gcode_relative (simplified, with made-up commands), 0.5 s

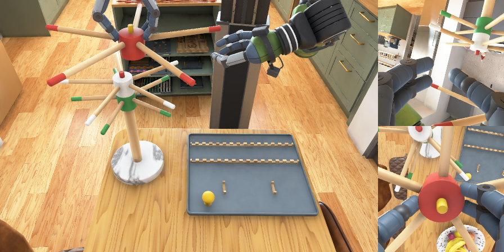R 759 -230 1490, -8 0 -100, -40 91 3, 42, tips 0 -31 145, 12 29 146, -12 29 146. L 653 -52 1405, -37 -83 -41, 93 -34 -16, 18, tips 0 18 145, 12 -17 147, -12 -17 147. Base. Camera 1288 -16 1762, -71 -13 -69, -18 98 0

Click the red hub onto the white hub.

T1 G91 G1 X0.7 Y1.3 Z-0.2 A0.0 B0.0 C0.0 S27.5
T2 G91 G1 X0.7 Y1.2 Z-0.3 A0.0 B0.0 C0.0 S17.4
M100 (base) -15.6 58.8 -10.8
